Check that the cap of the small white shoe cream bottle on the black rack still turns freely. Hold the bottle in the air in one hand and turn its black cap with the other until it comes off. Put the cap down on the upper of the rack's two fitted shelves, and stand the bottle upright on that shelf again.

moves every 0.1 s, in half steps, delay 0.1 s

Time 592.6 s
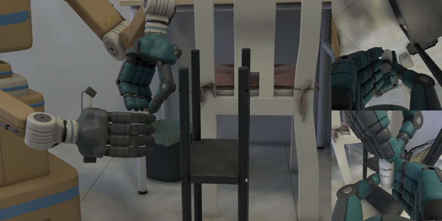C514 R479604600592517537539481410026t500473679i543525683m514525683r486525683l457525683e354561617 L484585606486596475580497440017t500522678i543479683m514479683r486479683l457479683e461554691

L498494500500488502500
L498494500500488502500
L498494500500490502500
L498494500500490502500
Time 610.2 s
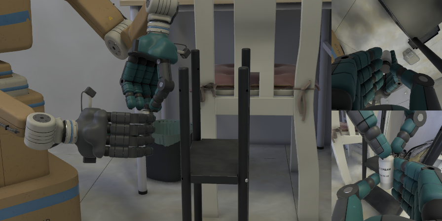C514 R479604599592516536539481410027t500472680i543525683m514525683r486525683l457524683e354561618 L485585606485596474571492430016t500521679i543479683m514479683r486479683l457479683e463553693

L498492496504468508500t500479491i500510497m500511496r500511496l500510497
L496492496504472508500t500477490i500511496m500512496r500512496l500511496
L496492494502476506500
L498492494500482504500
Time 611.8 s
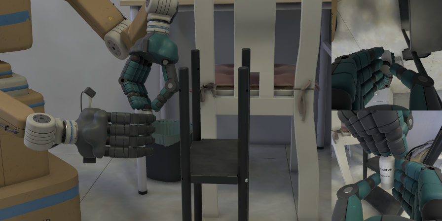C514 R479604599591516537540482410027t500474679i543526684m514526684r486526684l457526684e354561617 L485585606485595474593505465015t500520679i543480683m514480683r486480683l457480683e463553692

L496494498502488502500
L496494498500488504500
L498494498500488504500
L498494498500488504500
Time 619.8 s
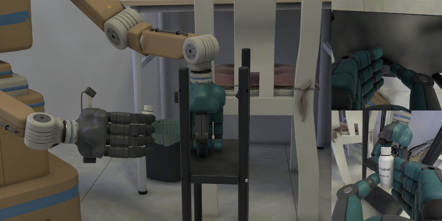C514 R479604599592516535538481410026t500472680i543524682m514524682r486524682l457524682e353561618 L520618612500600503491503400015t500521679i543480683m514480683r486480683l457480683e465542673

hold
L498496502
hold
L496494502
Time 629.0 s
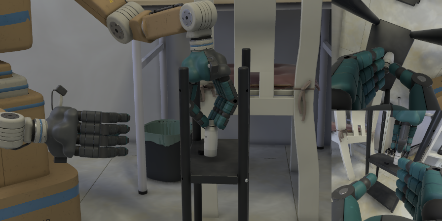C514 R462601593592517535538481410049t500461680i543536683m514536683r486536683l457536683e339569622 L525597601511599497402510482009t500518679i543484683m514484683r486484683l457484683e467537669

L498510500
L498504500
hold
hold
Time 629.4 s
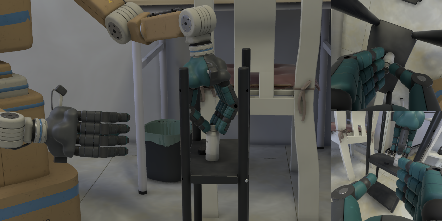C514 R462601593592517535538481410049t500461680i543536683m514536683r486536683l457536683e339569622 L525599600512599496402511483009t500518679i543484683m514484683r486484683l457484683e466538669

hold
hold
hold
hold
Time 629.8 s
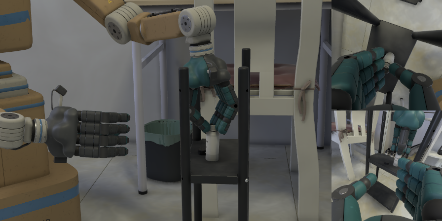C514 R462601593592517535538481410049t500461680i543536683m514536683r486536683l457536683e339569622 L525599600512599496402511483009t500518679i543484683m514484683r486484683l457484683e466538669

Lt500477490m500513495r500513495
R500498502
hold
hold
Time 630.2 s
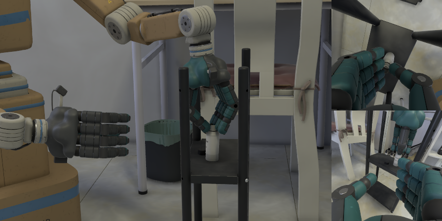C514 R462601593592517536538481410049t500461680i543536683m514536683r486536683l457536683e340569621 L525599600512599496402511483009t500518679i543484683m514484683r486484683l457484683e466538669

R498494500 Lt500483493i500508497m500510496r500510496l500508497
Lt500494498i500503499m500503499r500503499l500503499
Lt500501500i500499500m500499500r500499500l500499500
Lt500501500r500498500
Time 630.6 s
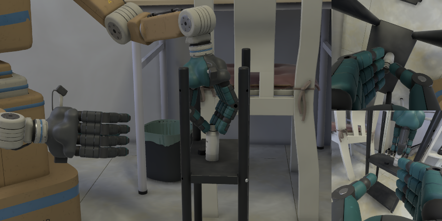C514 R462601593592517535538481410049t500461680i543536683m514536683r486536683l457536683e340569621 L525599600512599496402511483011t500520679i543483683m514483683r486483683l457483683e466538669

Lt500501500i500498500m500498500r500498500l500498500
Lt500502500i500498500m500498500r500498500l500498500
Lt500505500i500494500m500494500r500493500l500494500
Lt500511500i500491500m500491500r500489500l500491500
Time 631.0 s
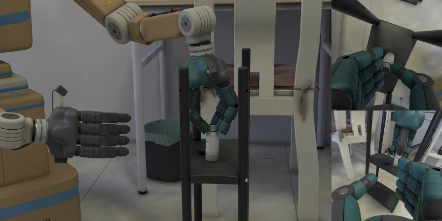C514 R462601593592517535538481410049t500461680i543536683m514536683r486536683l457536683e340569621 L525599600512599496402511483019t500523680i543479683m514479683r486479683l457479683e466538669

Li500492500m500492500l500492500
Lr500495500
Lt500503501
hold
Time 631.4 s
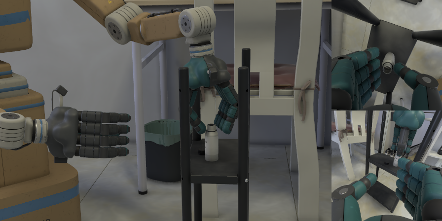C514 R462601593592517535538481410049t500461680i543536683m514536683r486536683l457536683e340569621 L525599600512599496402511483033t500531680i543472684m514472684r486472684l457472684e466538669

L496492502t500503501i500497500m500497500r500497500l500497500
L496480502t500509500i500491500m500491500r500491500l500491500
L498464502t500510500i500490500m500490500r500490500l500490500
L502442508i500492500m500492500r500492500l500492500
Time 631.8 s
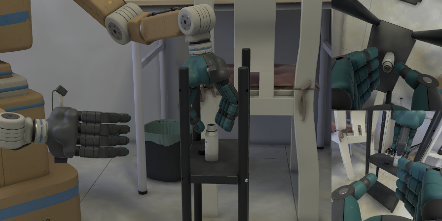C514 R462601593592517536538481410049t500461680i543536683m514536683r486536683l457536683e340569621 L525594601512599496402512483049t500538681i543464684m514464684r486464684l457464684e467538670

L506424514
L502416508
L496418498
L492436492
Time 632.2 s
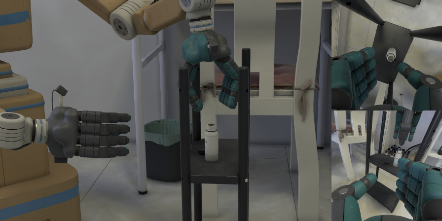C514 R462601593592517536538481410049t500461680i543536683m514536683r486536683l457536683e340569621 L526577601513599496402512483054t500541681i543461684m514461684r486461684l457461684e471533671

L494456492
L496476496
hold
hold
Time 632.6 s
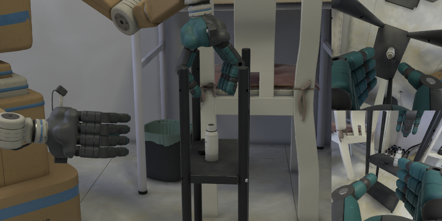C514 R462601593592517536538481410049t500461680i543536683m514536683r486536683l457536683e340569621 L525574600512599496402511483055t500541681i543461684m514461684r486461684l457461684e471531669

hold
hold
hold
hold
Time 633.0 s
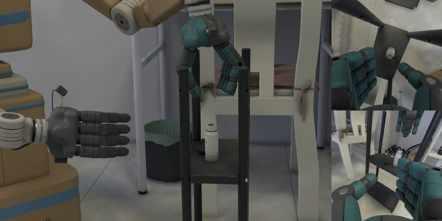C514 R462601593592517535538481410049t500461680i543536683m514536683r486536683l457536683e340569621 L525574600512599496402511483055t500541681i543461684m514461684r486461684l457461684e471531669

hold
hold
hold
hold
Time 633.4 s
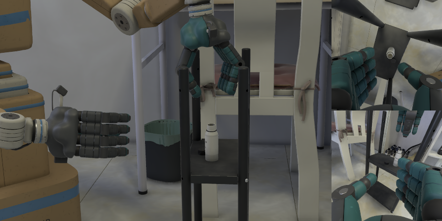C514 R462601593592517535538481410049t500461680i543536683m514536683r486536683l457536683e340569621 L525574600512599496402511483055t500541681i543461684m514461684r486461684l457461684e471531669

hold
hold
hold
hold
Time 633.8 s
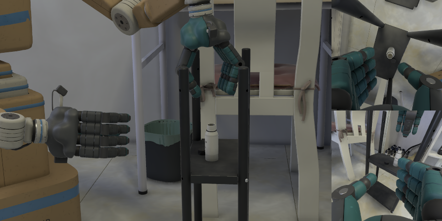C514 R462601593592517535538481410049t500461680i543536683m514536683r486536683l457536683e340569621 L525574600512599496402511483055t500541681i543461684m514461684r486461684l457461684e471531669

hold
hold
hold
hold
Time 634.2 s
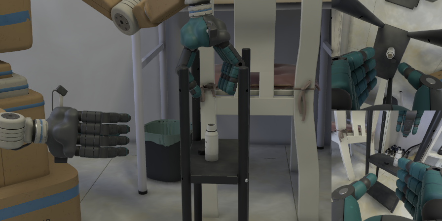C514 R462601593592517535538481410049t500461680i543536683m514536683r486536683l457536683e340569621 L525574600512599496402511483055t500541681i543461684m514461684r486461684l457461684e471531669

done
